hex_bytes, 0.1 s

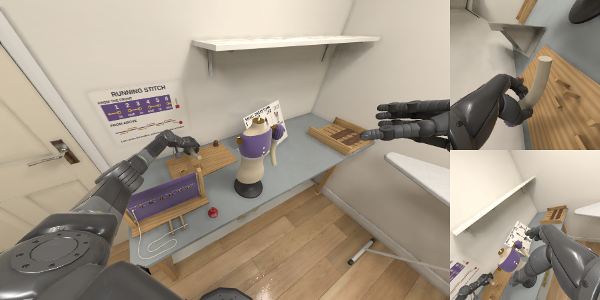R 267 127 232, -60 41 68, 74 -3 67, 96, tips 15 -12 123, 21 106 124, 4 106 125, -13 107 122, -28 104 102. L -198 589 697, -4 94 33, -86 14 -49, 24, tips 15 -27 124, 24 -66 126, 6 -67 125, -10 -42 56, -22 -42 51. Base. Camera 690, 0 63 77, 100 0 0

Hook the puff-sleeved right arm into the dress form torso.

8008008008008008000008008008008008008008008008008008008008008008008157DB7A08047A482BE62800800800800800800800800800800800800800800800800800800
